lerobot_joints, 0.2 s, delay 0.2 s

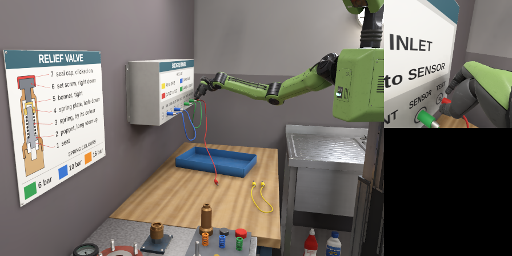R joints 30 61 63 -57 85, 521 -773 360, 48 -40 -78, -9 -91 41, 13, tips 15 27 124, 15 67 126, 6 43 74, -10 40 66. Torso joints 847. Base. Camera 798 1073 599, -13 -97 -22, -99 14 1
{"j1.pos": 29.9, "j2.pos": 60.6, "j3.pos": 62.5, "j4.pos": -56.8, "j5.pos": 85.4, "grip.pos": 14, "thumb_x.pos": 14.9, "thumb_y.pos": 26.9, "thumb_z.pos": 124.4, "index_x.pos": 15.5, "index_y.pos": 66.7, "index_z.pos": 125.7, "middle_x.pos": 6.4, "middle_y.pos": 43.2, "middle_z.pos": 74.0, "ring_x.pos": -10.1, "ring_y.pos": 39.9, "ring_z.pos": 65.9, "t1.pos": 847.1, "forward.pos": 0.0, "left.pos": 0.0, "turn_left.pos": 0.0}

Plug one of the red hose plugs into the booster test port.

{"j1.pos": 30.3, "j2.pos": 61.1, "j3.pos": 64.5, "j4.pos": -58.7, "j5.pos": 84.8, "grip.pos": 14, "thumb_x.pos": 14.8, "thumb_y.pos": 26.4, "thumb_z.pos": 124.0, "index_x.pos": 15.3, "index_y.pos": 67.1, "index_z.pos": 125.7, "middle_x.pos": 6.3, "middle_y.pos": 43.2, "middle_z.pos": 74.1, "ring_x.pos": -10.2, "ring_y.pos": 40.0, "ring_z.pos": 65.7, "t1.pos": 847.2, "forward.pos": 0.0, "left.pos": 0.0, "turn_left.pos": 0.0}
